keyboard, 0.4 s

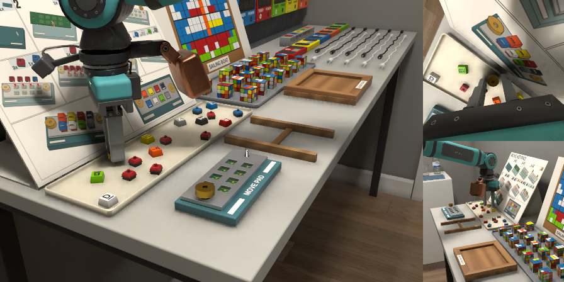R -151 268 591, 0 100 0, -38 0 93, 33. Camera 293, 0 40 92, 100 1 0

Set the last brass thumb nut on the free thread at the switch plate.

> x10
